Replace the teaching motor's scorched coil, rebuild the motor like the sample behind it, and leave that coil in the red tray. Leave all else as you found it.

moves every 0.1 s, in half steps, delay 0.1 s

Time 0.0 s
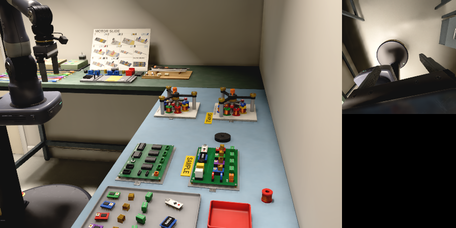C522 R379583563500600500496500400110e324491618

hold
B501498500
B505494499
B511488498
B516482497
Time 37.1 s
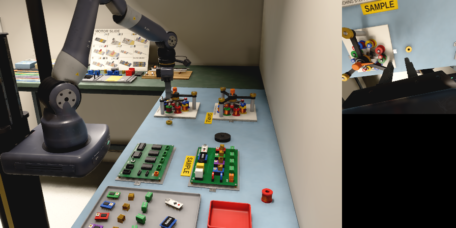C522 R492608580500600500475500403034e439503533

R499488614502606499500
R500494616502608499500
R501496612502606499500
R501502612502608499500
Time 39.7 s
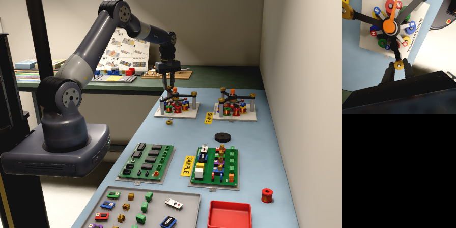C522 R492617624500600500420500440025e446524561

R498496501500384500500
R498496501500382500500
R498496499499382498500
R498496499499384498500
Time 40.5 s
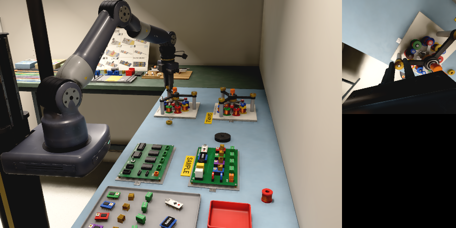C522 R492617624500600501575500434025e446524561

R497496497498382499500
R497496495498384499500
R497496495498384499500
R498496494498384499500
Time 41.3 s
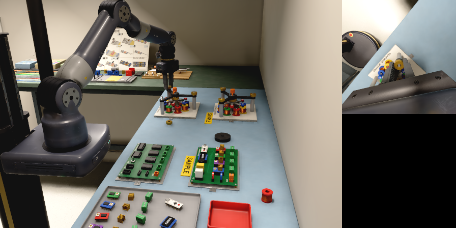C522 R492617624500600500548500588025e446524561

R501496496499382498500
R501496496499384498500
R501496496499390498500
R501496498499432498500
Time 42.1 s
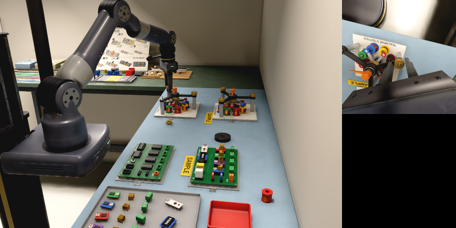C522 R492616624500600500490500599033e446524560

R498500499502616499500
R499498498502620499500
R499498498500618500500
R499498498500618500500
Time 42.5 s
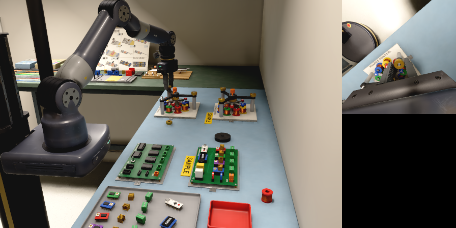C522 R492616624500600500571500570033e446524560

R498500499500616500500
R498498499502616499500
R499498498502618499500
R499498498502616499500
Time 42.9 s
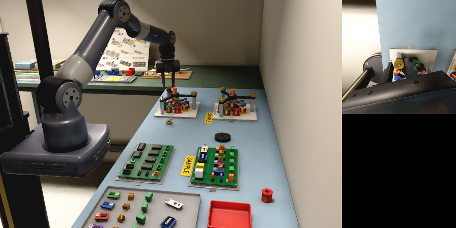C522 R492616624501600500599499489033e446524561

R499498498502618501500
R499498498502616501500
R499498498500618500500
R498500499500616500500
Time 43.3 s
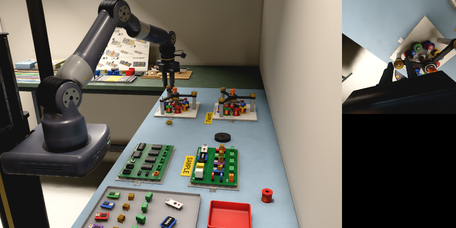C522 R492616624500600500554500416033e446524561

R498500499502616499500
R499498496502618499500
R499496498502618499500
R499498498502618499500
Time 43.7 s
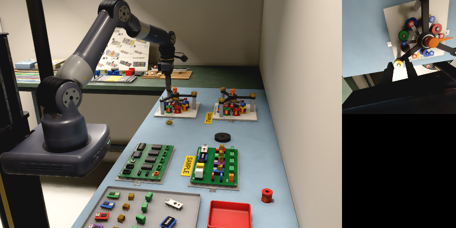C522 R492616624501600500468500405033e446524560

R499498498502618499500
R499498498502616501500
R499498498502616501500
R499500498500616500500
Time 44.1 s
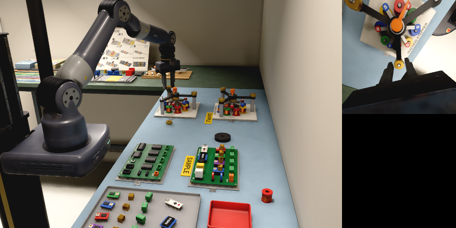C522 R492616624500600500406500465033e446524560

R498500499500610500467
R498498499500568500500
hold
hold
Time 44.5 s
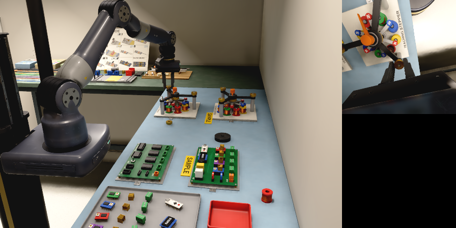C522 R492616624500600500402500517025e446524561

R499498498500492500500
R499498498500450500500
R499498498500406500500
R499498498500386500500
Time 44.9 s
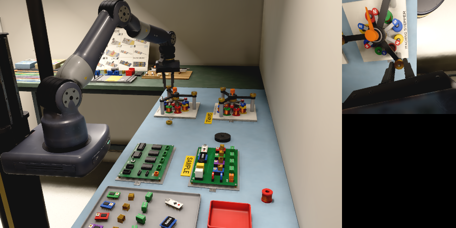C522 R492616624500600500402500480025e446524561

R499498498500384500500
R499498498500384500500
R498498499498384499500
R498498499498384499500
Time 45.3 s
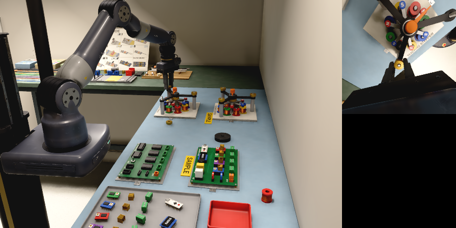C522 R492616624500600500444500417025e446524560

R498498499498382501500
R498498499498382501500
R497498497498382501500
R499498496498382501500
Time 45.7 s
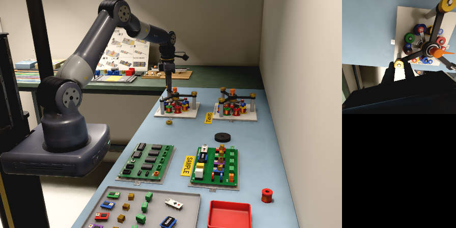C522 R492616624500600501540501408025e446524560

R499498496498382499500
R499498496498384499500
R499498496498384499500
R499498496498384499500
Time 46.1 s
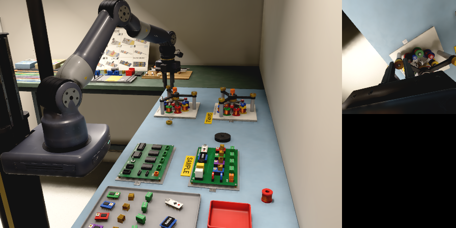C522 R492616624500600501596501473025e446524560

R499498496498384499500
R499498496497382497500
R499498496497382497500
R499498496499382498500
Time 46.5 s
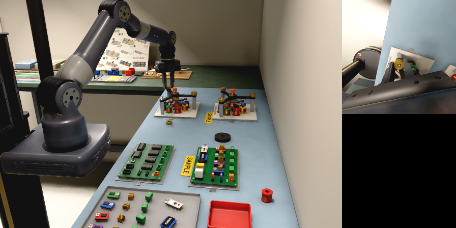C522 R492616624500600500581500558025e446524561

R499498496499382498500
R499498496499382498500
R499498496499382498500
R501498498498384499500
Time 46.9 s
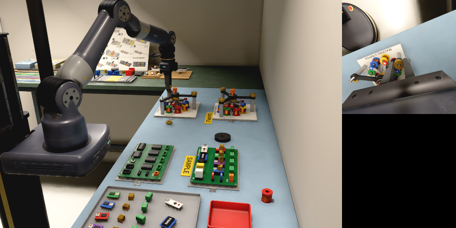C522 R492616624500600500505500600025e446524560

R501498498498392499500
R501498498500434500500
R499498498500476500500
hold
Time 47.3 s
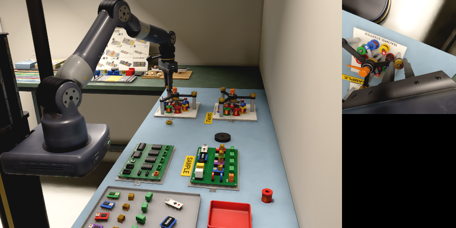C522 R492616624500600500454500589025e446524560

hold
R499498498500550500510
R499498498500600500509
R499498498500616500500
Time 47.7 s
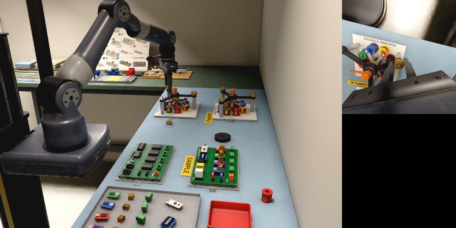C522 R492616624500600500490500599034e446524560

R499498498500618500500
R499498498502616499500
R499498498502618499500
R498498499500618500500
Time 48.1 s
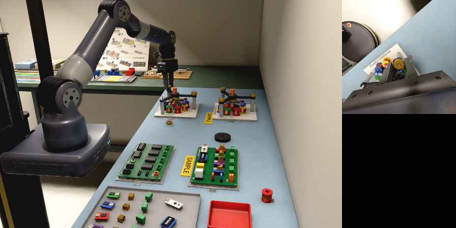C522 R492616624501600500571499571034e446524560

R498498499500618500500
R499500498502616499500
R499498496502616499500
R499498498502618501500
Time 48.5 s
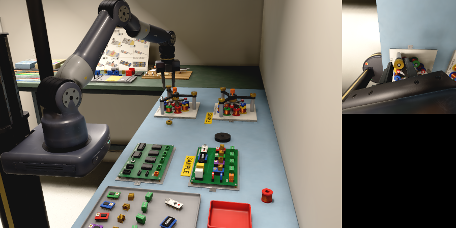C522 R492616624501600500599499490034e446524560

R499498498502618501500
R499498498500616500500
R498498499500618500500
R498500499502616499500
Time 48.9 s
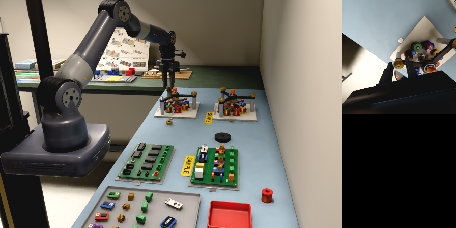C522 R492616624500600500554500416034e446524561

R499500498502618499500
R499498498502618499500
R499498498500616500500
R499498498501618502500
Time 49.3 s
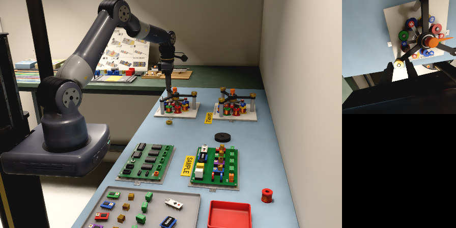C522 R492616624501600500468500405034e446524561

R499498498502616499500
R499498498502616499500
R498498499502618499500
R498498499502618499500
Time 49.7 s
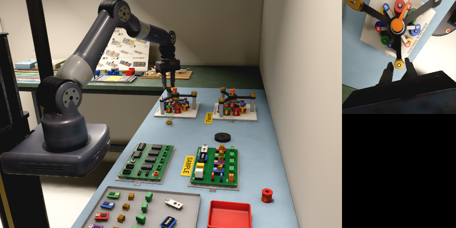C522 R492616624500600500406500466034e446524560

R498498499502608499466
R499498498500568500500
hold
hold
